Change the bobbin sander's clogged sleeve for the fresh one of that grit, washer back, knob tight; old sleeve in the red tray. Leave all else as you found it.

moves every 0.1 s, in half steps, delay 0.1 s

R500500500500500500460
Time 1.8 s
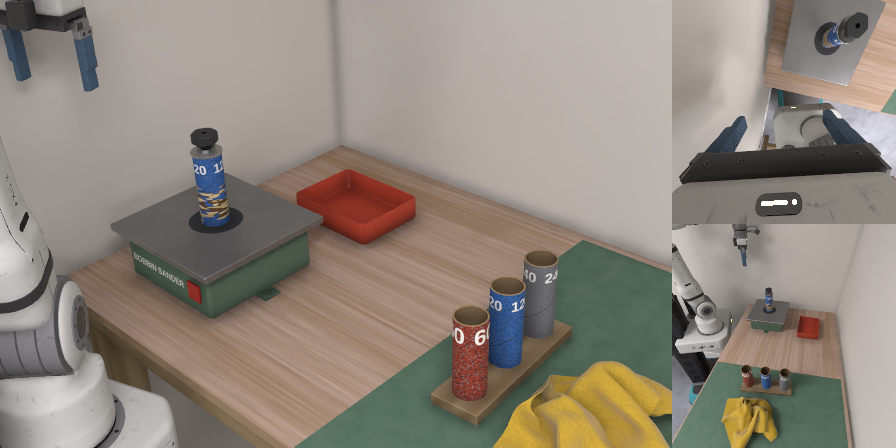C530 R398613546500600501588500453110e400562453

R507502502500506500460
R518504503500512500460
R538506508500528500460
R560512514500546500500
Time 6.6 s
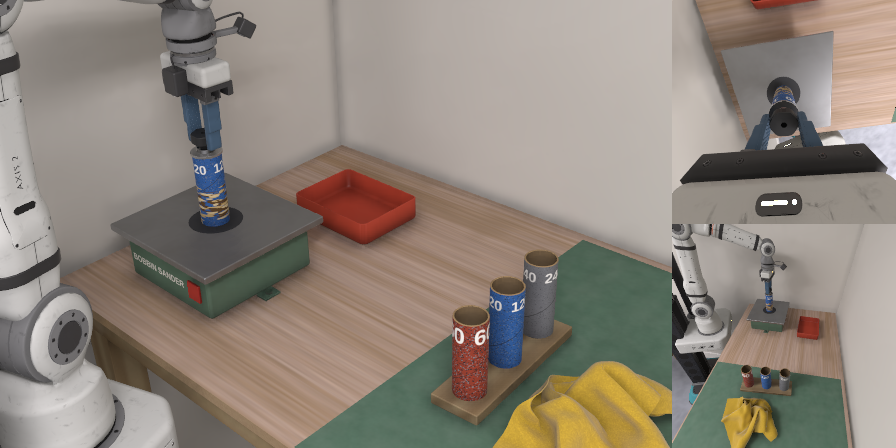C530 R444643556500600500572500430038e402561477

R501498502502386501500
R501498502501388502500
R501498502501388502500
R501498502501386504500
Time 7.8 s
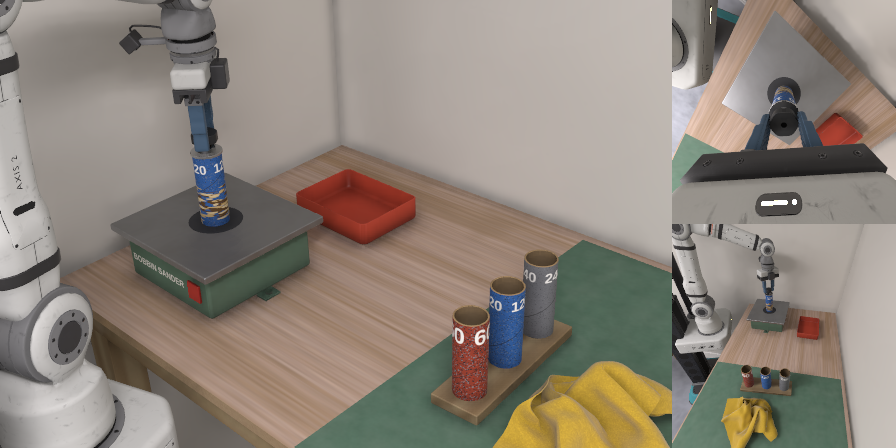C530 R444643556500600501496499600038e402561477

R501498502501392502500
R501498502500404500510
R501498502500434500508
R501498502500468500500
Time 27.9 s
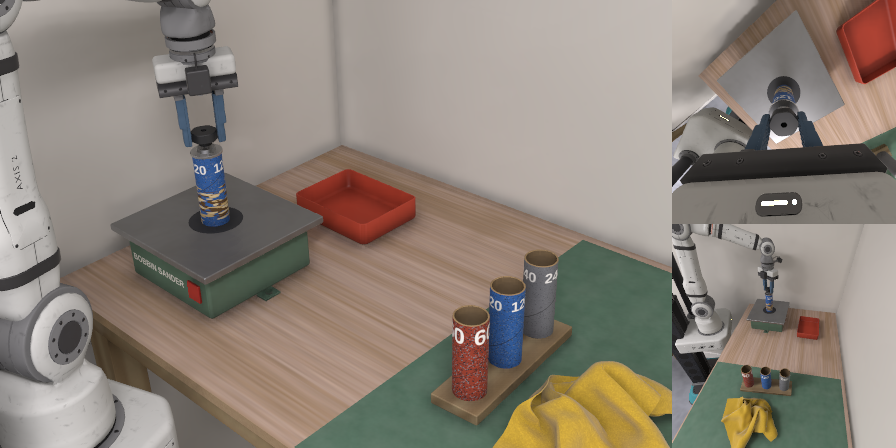C530 R444642556501600500594499533038e402561476

R499498502501388504500
R499498502501388502500
R499498502501388502500
R499498502501388502500
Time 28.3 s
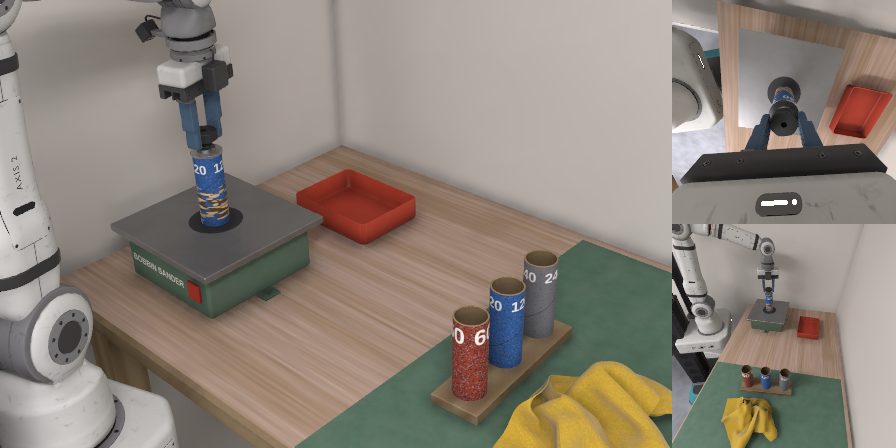C530 R444642556501600500543499590038e402561476

R498498501501388502500
R498498501501390502500
R498498501501394502500
R498498501500404500510
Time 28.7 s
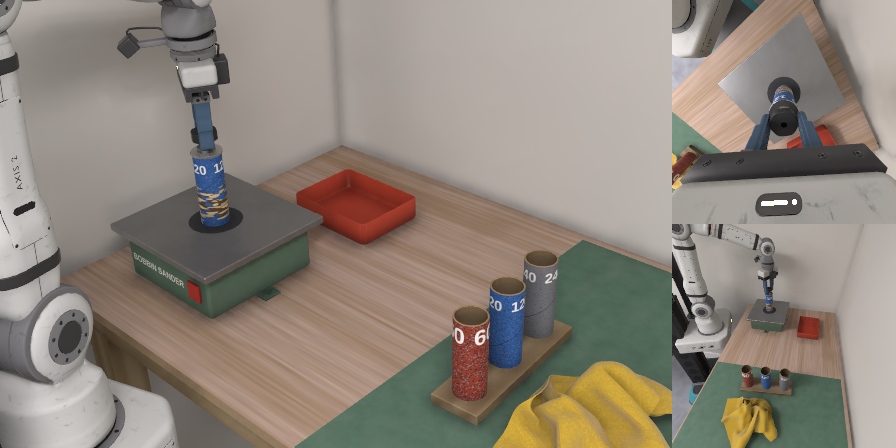C530 R444642556500600501467500595038e402561476

R498498501500434500508
R498498501499470502500
R500500500499520502500
R502502499500560500500
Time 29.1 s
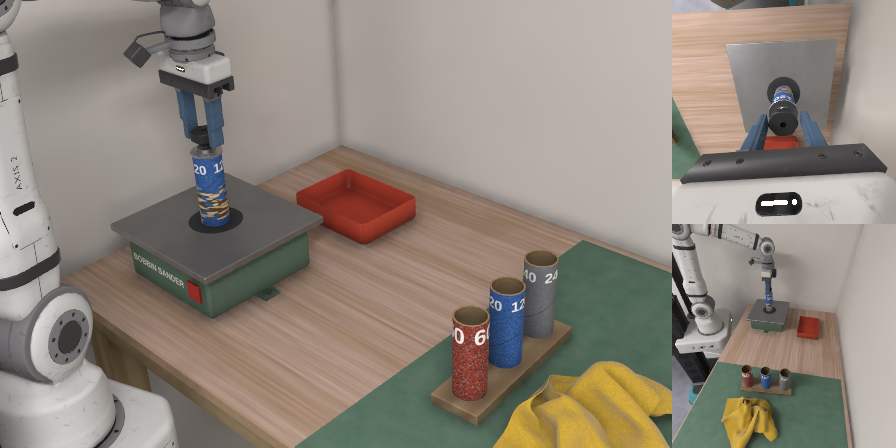C530 R444642557500600500427500569046e402561476

R500500500499592498500
R500498500499608498500
R500500500500616500500
R500500500500616500500
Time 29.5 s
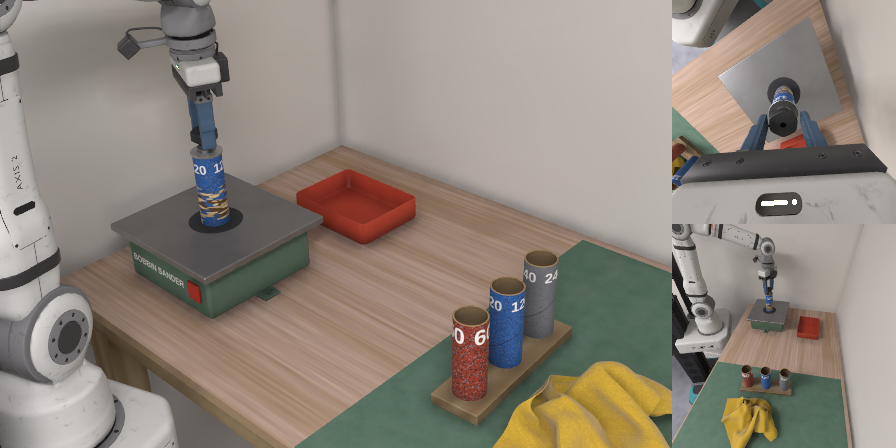C530 R444642557500600500485500599046e402561477

R499500498500616500500
R500500500498616501500
R500500500498616501500
R500500500500616500500
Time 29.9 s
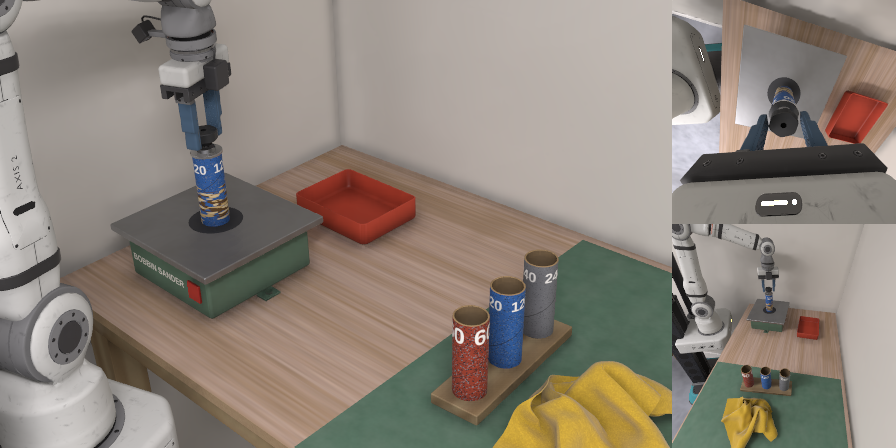C530 R444642556500600500554500584046e402561476

R500500500499616498500
R499498498499616498500
R500498500498616501500
R500500500500616500500
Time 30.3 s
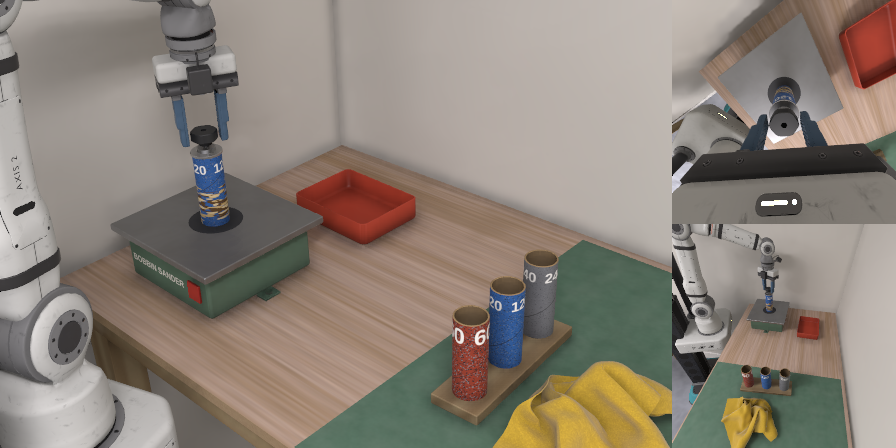C530 R444642556500600500600500509046e402561476

R500500500500616500500
R500500500500616500500
R500500500500616500500
R500500500500616500500
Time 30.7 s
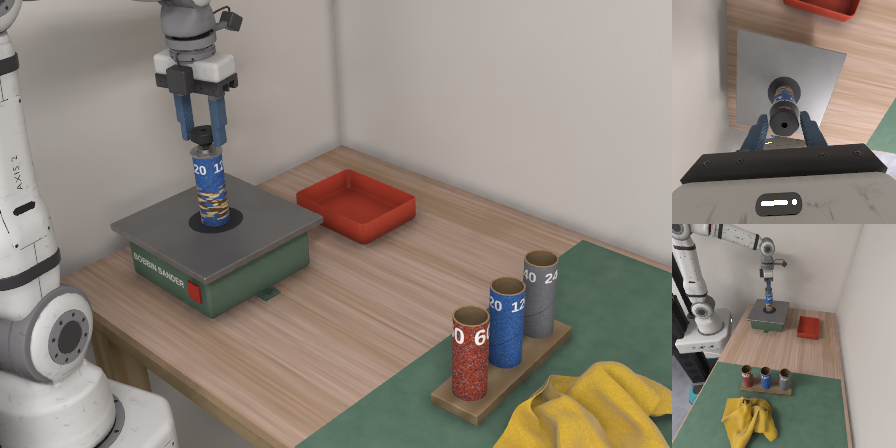C530 R444642556500600500574500433046e402561476

R500500500500616500500
R500498500498616501500
R500500500498616501500
R500500500500616500500
